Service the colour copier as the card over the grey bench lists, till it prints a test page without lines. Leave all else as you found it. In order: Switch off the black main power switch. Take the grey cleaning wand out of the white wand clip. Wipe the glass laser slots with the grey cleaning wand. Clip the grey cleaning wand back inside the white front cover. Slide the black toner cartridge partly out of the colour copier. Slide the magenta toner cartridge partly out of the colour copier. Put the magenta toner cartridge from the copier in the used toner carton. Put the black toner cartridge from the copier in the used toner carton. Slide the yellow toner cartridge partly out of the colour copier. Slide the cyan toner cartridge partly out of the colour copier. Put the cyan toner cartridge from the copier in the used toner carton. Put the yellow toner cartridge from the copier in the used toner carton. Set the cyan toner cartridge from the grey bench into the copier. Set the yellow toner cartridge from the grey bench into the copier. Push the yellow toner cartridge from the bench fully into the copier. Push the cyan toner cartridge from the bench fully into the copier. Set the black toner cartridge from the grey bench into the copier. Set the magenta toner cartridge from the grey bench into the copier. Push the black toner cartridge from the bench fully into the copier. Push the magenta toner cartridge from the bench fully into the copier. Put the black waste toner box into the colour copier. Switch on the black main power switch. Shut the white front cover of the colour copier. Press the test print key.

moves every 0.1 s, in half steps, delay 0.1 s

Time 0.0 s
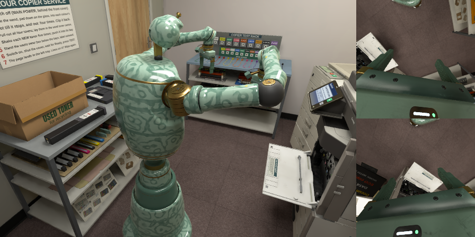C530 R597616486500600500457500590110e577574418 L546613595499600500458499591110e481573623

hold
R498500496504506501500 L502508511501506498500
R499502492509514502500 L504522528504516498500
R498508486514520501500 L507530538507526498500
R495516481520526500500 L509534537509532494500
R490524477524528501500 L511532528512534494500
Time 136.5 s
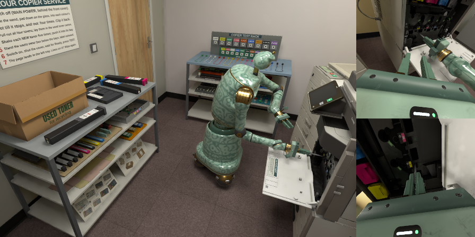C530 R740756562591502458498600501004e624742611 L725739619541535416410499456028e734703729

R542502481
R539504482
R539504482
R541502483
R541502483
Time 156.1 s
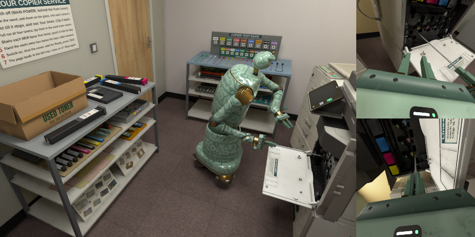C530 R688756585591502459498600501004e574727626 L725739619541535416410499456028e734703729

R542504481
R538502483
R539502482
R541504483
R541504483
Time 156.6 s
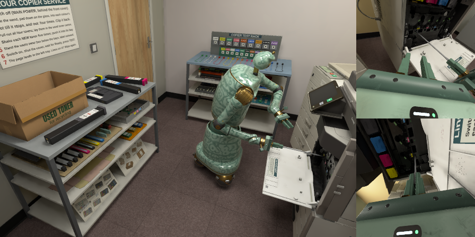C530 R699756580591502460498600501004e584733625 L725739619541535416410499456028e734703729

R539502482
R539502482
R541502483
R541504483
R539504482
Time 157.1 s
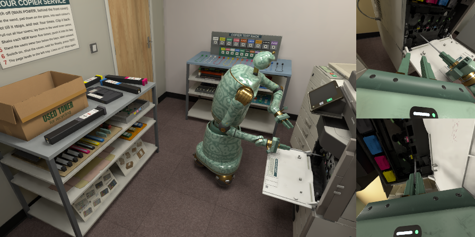C530 R710756575591502459498600501004e594738622 L725739619541535416410499456028e734703729

R539502482
R541502483
R541502483
R538504483
R539504482
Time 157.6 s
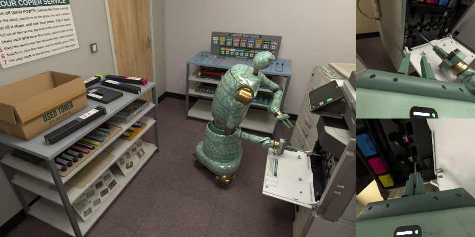C530 R721756570591502459498600501004e606741619 L725739619541535416410499456028e734703729

R541502483
R541502483
R539504482
R540502480
R541502483
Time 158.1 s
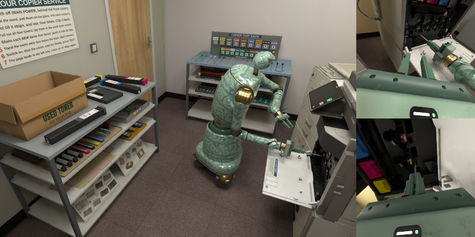C530 R732756565591502459498600501004e616742615 L725739619541535416410499456028e734703729

R541502483
R539504482
R539504482
R541502483
R541502483
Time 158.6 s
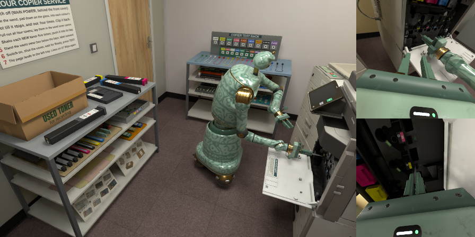C530 R743756560591502459498600501004e628742609 L725739619541535416410499456028e734703729

R539504482
R539504482
R541502483
R538502483
R523502490
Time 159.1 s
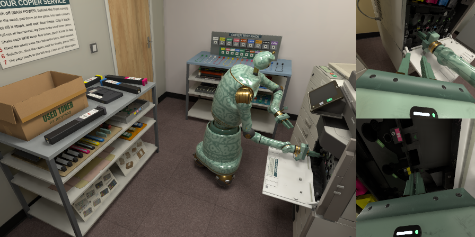C530 R754756556591502459498600501003e639739604 L725739619541535416410499456028e734703729

hold
hold
R485502506
R464502515
R454504521
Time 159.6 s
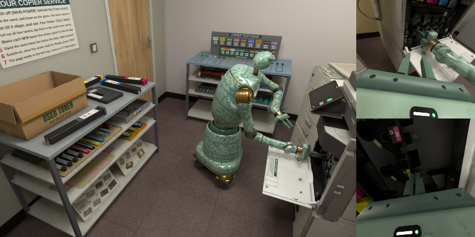C530 R755756555591502459498600501004e640739604 L725739619541535416410499456028e734703729

R457502517
R458504519
R461504518500502503500
R466506515500502500500
R476508509498502496532e474502498
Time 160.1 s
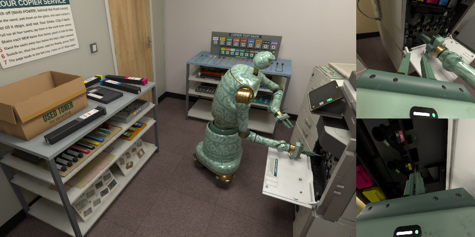C530 R744756560591502459498600500003e629742610 L725739619541535416410499456028e734703729

R486506505500500497500e484500491
hold
R499498502500500500500
hold
hold
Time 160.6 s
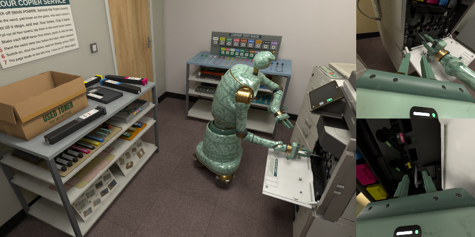C530 R741758561591499459501600500035e625742609 L725739619541535416410499456028e734702729

hold
R499500502483496512500
R498502503465492523500
R495502504450488532500
R495502504441488541500
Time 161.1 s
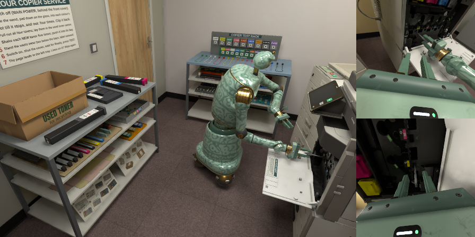C530 R741758562592503462489598482035e624742608 L725739619541535416410499456028e734702729

R496500502437488543500
R494500501433486545500
R493498502432484546500
R493496502432486546500e493500482
R496496502435486543500
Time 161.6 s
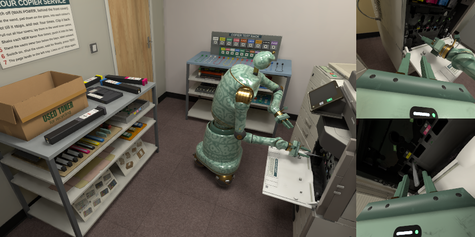C530 R739758562592522467460556428035e621742604 L725739619541535416410499456028e734702729

R496496502440486540500e500500480
R496496502448488536500
R498496503459492527500
R499498502478496516500
R500498500494498505464
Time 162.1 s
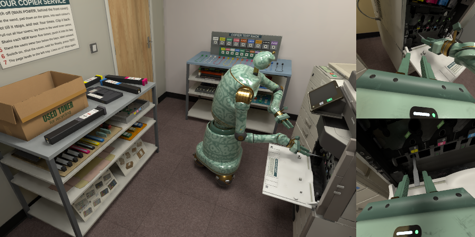C530 R739757563586534462459502409035e621742600 L725739619541535416410499456028e734703729

hold
hold
hold
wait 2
R481492508500500503500 L507500508502492504500
R465488516502500507500 L515502516507484508500
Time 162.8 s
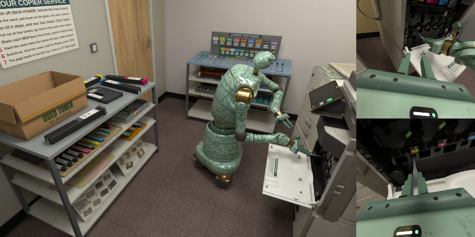C530 R739757563586535462459501409012e621742599 L725739619541535416410499456028e734703729

R458490519504500505500 L519502522510476513500
R455496519502500504500 L521504526512472517500
R455500519502500504500e461500518 L521504526514470518500
R458500519504500505500e463498519 L519504525514470515500
R458500519504500505500 L516506522512470517500
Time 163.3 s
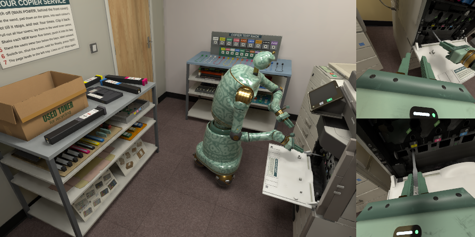C530 R728756568584539463459500409012e611742602 L731740625553549431423494437028e733705728

R457500517501500506500 L514504521511470518500
R457500520501500506500 L508504519511470518500
R457500520504500505500 L507504518510472520500
R458500519504500505500 L506506515509472522500
R458500519e463490519 L506506515507470520500
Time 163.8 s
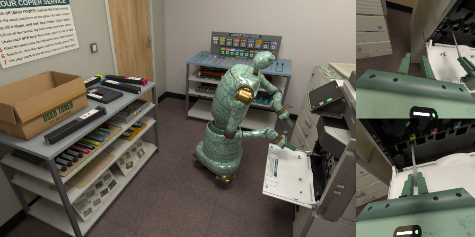C530 R716755573583543464459501409012e600741605 L734741631559565452444490418028e730710723

R455500519501500506500e461490521 L505506514507470520500
R455500519502500507500e462488517 L503504512507470520500
R458500519e464486515 L502506511506472522500
R458500519502500504500e462484517 L498504509503472522500
R458500519504500505500 L498506509503470522500
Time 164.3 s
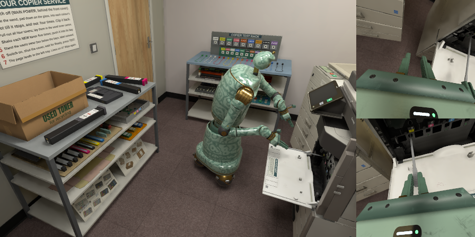C530 R704755578581547464459500409012e589737610 L736743634554580473472487405028e727714717

R458500519504500505500 L498506509501470521500
R457502520501500506500 L497504508501472521500
R457500520501500506500 L497504508500472523500
R457500517504500505500 L498504506499472522500
R457500517504500505500e464474518 L498504506496472522500
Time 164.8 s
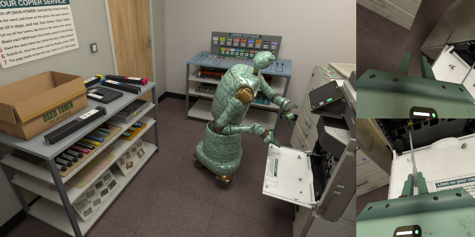C530 R693755583579550465459500409012e578732614 L735745636541590488502486401028e725717711

R458500519502500507500 L496504505496472522500
R457500520 L496504505496472522500
R458502519 L499504504496472522500
R459502517 L501502506493472522500
R454502515501496498500 L501502506491472521500
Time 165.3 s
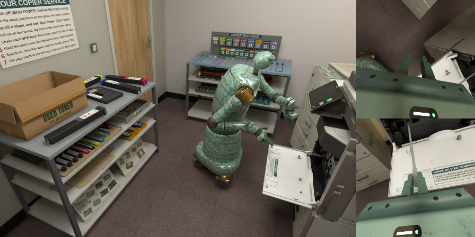C530 R681755588577553466460500409012e567723619 L735746638524597493531486406028e726715710

R449504511500494497500 L501502506493474520500
R465504506500496497500 L500502503495484514500
R489500502498498499500 L500500503
hold
hold
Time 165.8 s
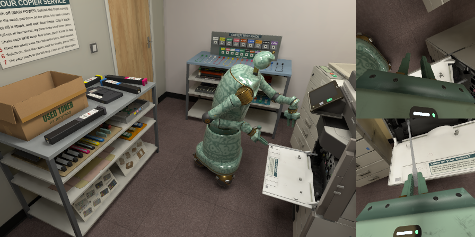C530 R672756591579552469463501407012e558714619 L735747639511599491550487414028e727715713

hold
hold
L500500500
hold
L498500499
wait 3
R492516481500486497500 L502500504497488508500
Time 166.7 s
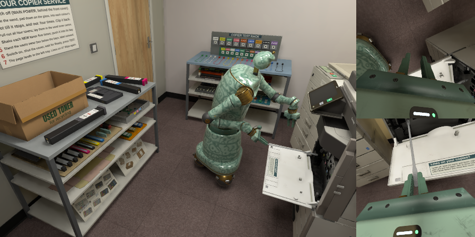C530 R672756591579552469463500407012e558714619 L735747639511599491549487414028e726715712

R483530459499470494500 L507502508492476517500
R482534448499464494500 L510502507489470522500
R483530449499466494500 L513500512487470520500
R487526455501466496500 L516500515488472519500
R487522458501466496500 L519500515488472519500
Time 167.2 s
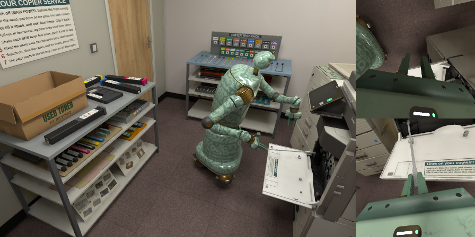C530 R669763581587549489487501401012e555708589 L737747640500599485568489427028e726715717

R492518461499466494500 L524500518487472520500
R497514465500466493500 L530498523487472520500e490510530
R501510468502466494500 L537498528487472518500
R505504474502466494500 L541498529487474518500
R515496481502466494500e556474427 L535498527491480516500
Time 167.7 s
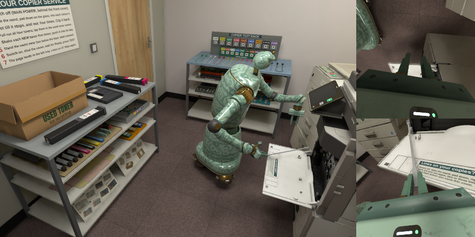C530 R667768571588544519520502402012e563698562 L745747646487595471586496449028e724717725

R524490488502466494500e563476430 L525496519493486510500
R535480497501466496500e562480442 L513498510496492505500
R548470509501466496500e565488451
R563464520501468498500
R575460530501470498500
